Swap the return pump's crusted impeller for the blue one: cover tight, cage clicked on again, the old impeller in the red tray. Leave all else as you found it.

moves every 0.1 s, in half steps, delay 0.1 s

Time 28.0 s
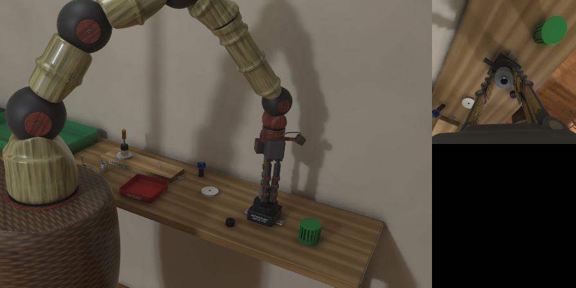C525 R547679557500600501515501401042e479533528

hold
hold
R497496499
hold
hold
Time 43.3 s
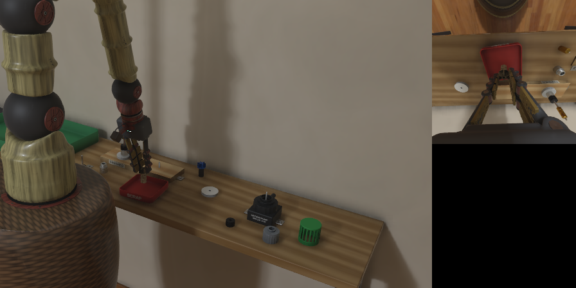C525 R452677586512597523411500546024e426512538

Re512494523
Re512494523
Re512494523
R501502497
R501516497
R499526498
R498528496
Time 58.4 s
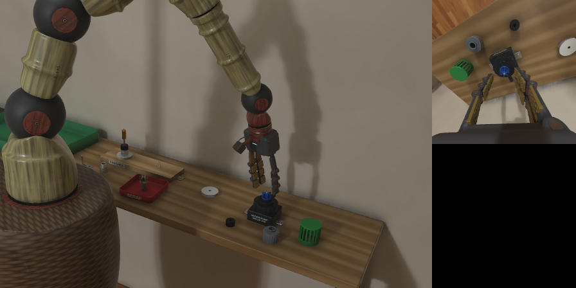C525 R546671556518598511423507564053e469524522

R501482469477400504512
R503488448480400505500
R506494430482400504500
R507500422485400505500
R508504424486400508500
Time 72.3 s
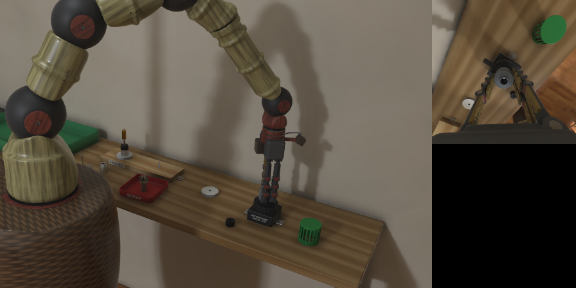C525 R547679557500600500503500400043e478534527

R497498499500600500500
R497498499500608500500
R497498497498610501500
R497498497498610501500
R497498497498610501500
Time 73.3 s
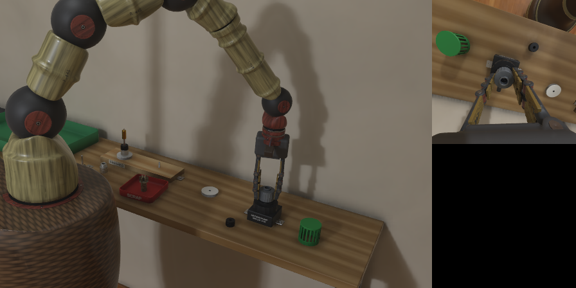C525 R547679557501600501407500537043e478534527

R494498496498608501500
R494498496499610503500
R494498496499610503500
R494498496498610501500
R493498499499610503500
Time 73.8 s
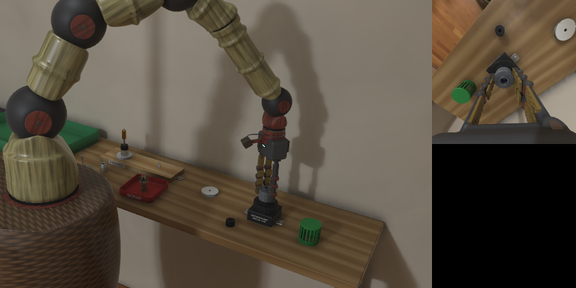C525 R547679557501600500483500599043e478534527

R493498499501610502500
R493496499500610500500
R493496499501610502500
R493496499501610502500
R494496501500610500500
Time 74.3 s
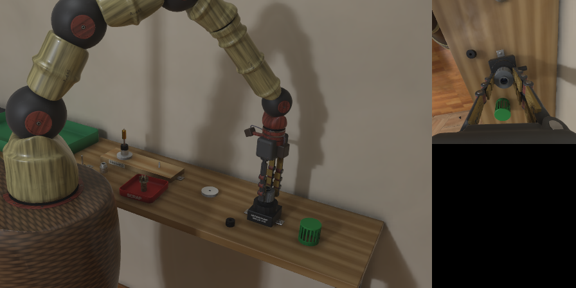C525 R547679557500600500568500573043e478534527

R494496501500610500500
R494496501500610500500
R496496500500610500500
R496496500500610500500
R496496500500606500500
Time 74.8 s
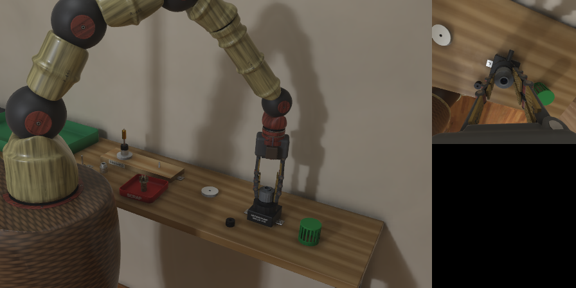C525 R547679557500600500595500469043e478534527

R496496500500590500500
R496496500500568500500
R496496500500536500500
R496496500500512500500
hold
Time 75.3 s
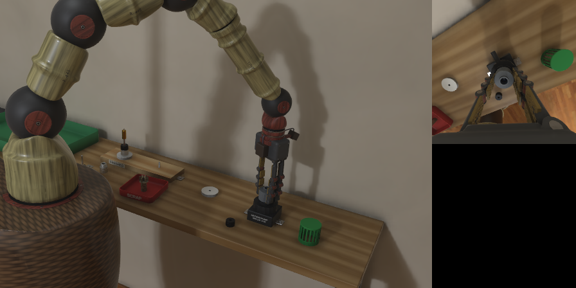C525 R547679557500600500560500420043e478534527

hold
R497496499500498500511
hold
hold
hold
R498496501500500500500
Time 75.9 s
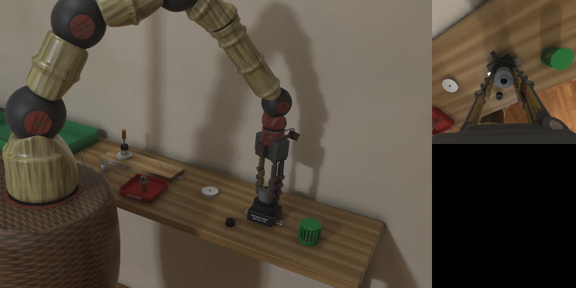C525 R547679557500600500560500420051e478534527

hold
hold
hold
R497496499500496500500
R497496499500478500500
R497496499500458500500
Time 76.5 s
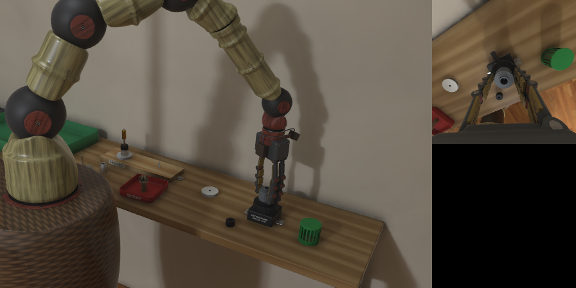C525 R547679557500600500562500422054e478535527

R498496501500434500500
R498496501500416500500
R496496500500410500500
R496496500500408500500
R497496499502408499500
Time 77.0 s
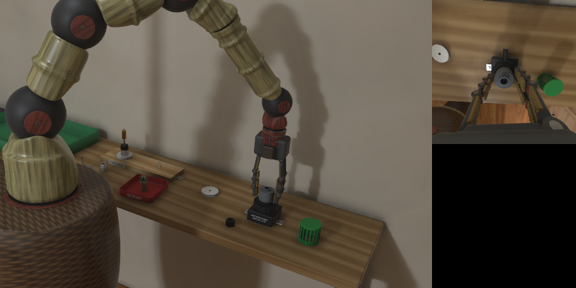C525 R547679557500600500598500479054e478535528

R497498499502412499476
R497498499500426500500
R498496501500444500500
R498496501500468500500
hold
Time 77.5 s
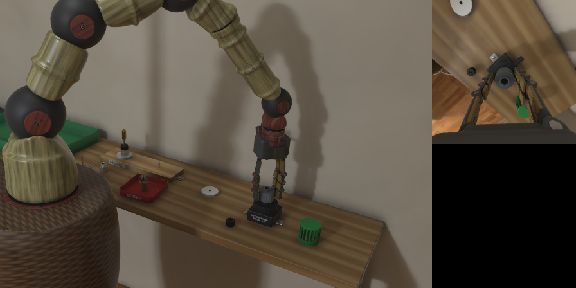C525 R547679557500600500589500545051e478535527

hold
hold
hold
hold
R495496498500518500500
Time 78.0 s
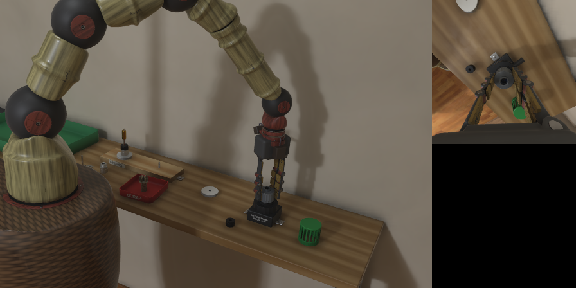C525 R547679557500600500588500547043e478535527

R495496498500536500500
R495496498500554500500
R495496498500566500500
R495496498500560500500
R495496498500548500500
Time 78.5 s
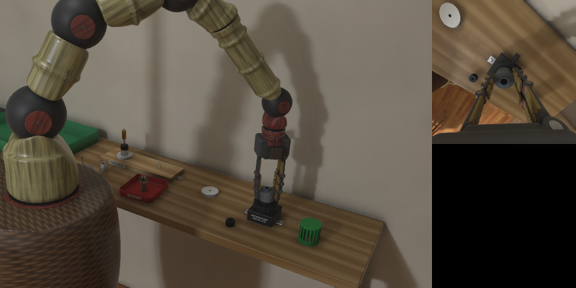C525 R547679557500600500599500512042e478535527

R495496498500540500500
R495496498500536500500
R495496498498534501500
R495496498498534501500
R495496498500536500500
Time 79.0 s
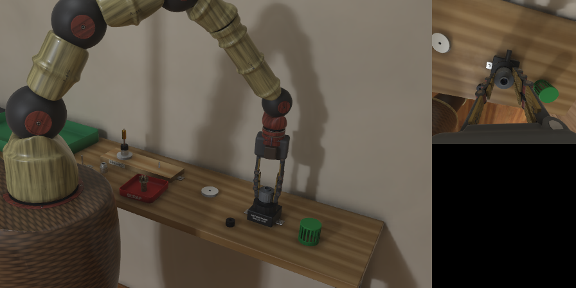C525 R547679557500600500596500473042e478535527

R495496498500536500500
R495496498498536501500
R495496498498534501500
R495496498500526500500
R497496499500500500500
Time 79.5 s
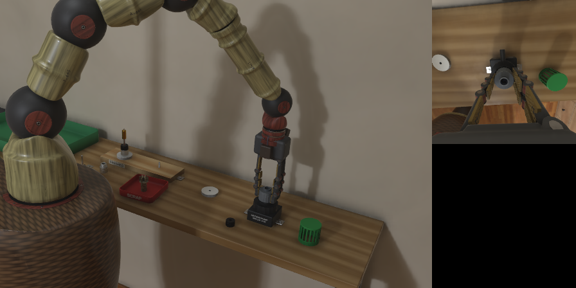C525 R547679557500600500586500449043e478535527

hold
hold
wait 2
R497496499500498500519
hold
hold
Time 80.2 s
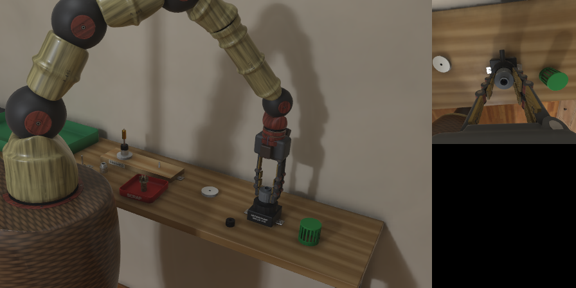C525 R547679557500600500586500449044e479535527

hold
hold
hold
hold
hold
R496488500499474498504
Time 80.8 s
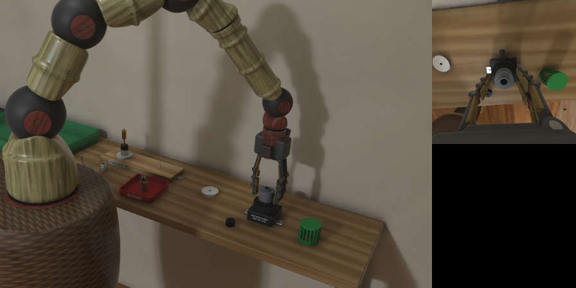C525 R547679557500600500586501450062e479535527

R496478500499446498500
R497474499500420500500
R497476499500400500500
R498478501500392500500
R498478501500392500522
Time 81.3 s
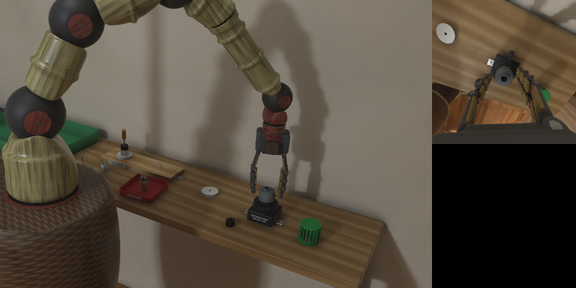C525 R547675557500600500599499514066e476532527

R497476499500392500500
R497476499500390500500
R497476499500390500500
R499478498498390501500
R500480496497392497500
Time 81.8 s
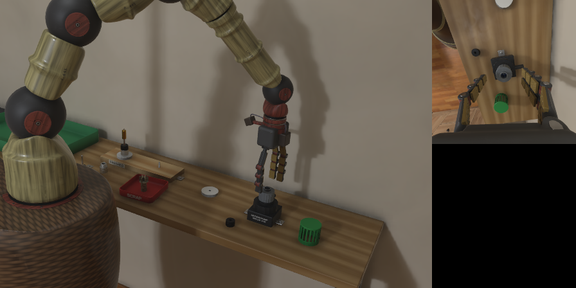C525 R547669557500600500539500592088e474529526

R502482495496392495500
R503484492491392491500
R508484490488392488500
R518484477483394486500
R530486465480396485500
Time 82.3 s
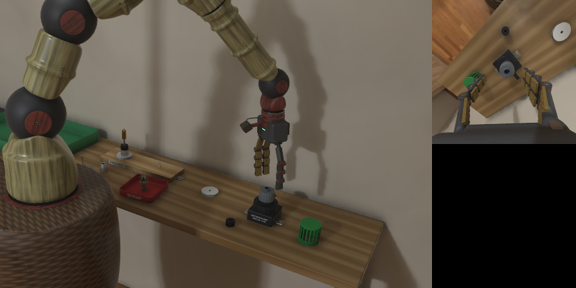C525 R549666555510599496443509582088e470526525

R540490453476396486500
R546498446472396486500
R548502446468398488500
R544506447463398490500
R538508457458400490500
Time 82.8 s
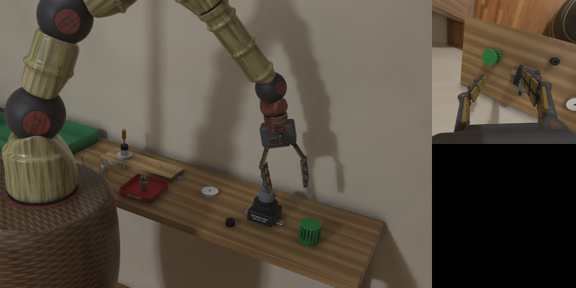C525 R561665542528595490404528494088e471525521

R529512467456402489500
R520514476452404491500
R512514483449408494500
R508520490454424495500
R506526493465444496500
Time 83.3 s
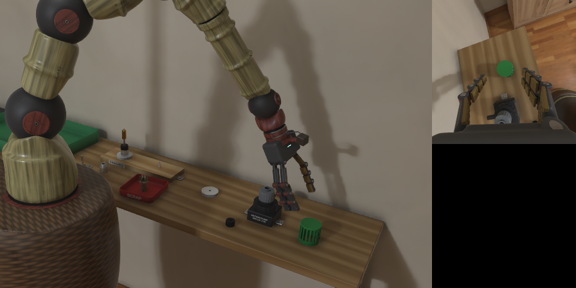C525 R568670535546587484451510414088e472529522

R502528495481470497500
R499522498
R497512499499500498500
hold
R496496500
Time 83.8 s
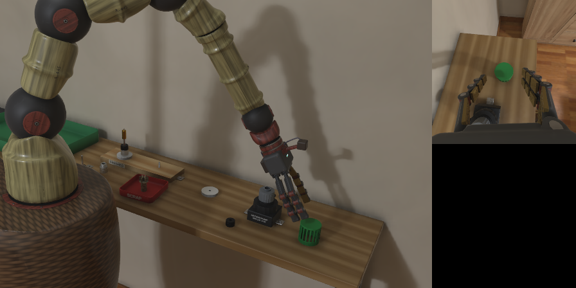C525 R569676534551585483468500405088e473534522

hold
hold
hold
R501514497500500500494
R507534497
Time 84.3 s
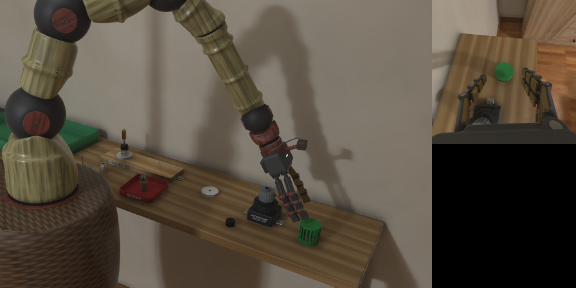C525 R569677534551585483468500405088e474535522

R513550494
R517550494
R516548493
R515536493502500499488
R511524495
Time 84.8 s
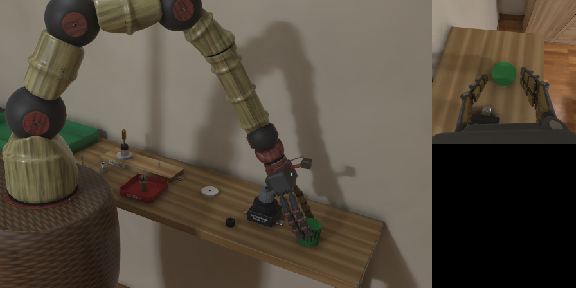C525 R573691532550585483468500405079e481546523

R509516496
hold
R497500499
R498494501499500498500
R497496499499500498476
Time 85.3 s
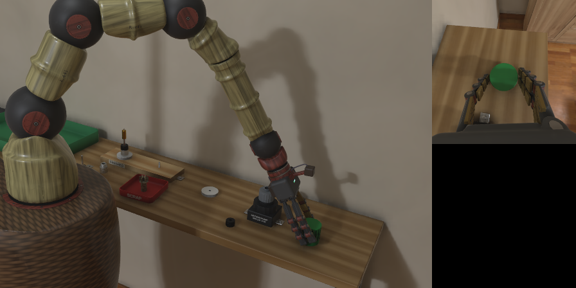C525 R575693532550585483468500405072e482549523

hold
hold
hold
hold
hold
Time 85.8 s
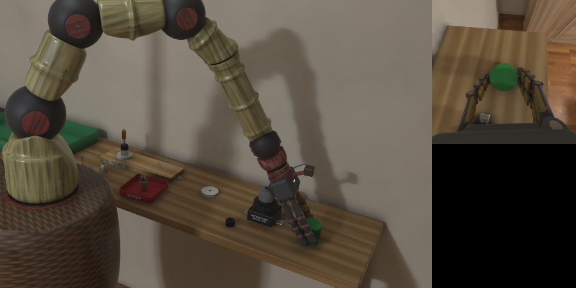C525 R575693532551585483468500405061e482549523

hold
hold
hold
hold
hold
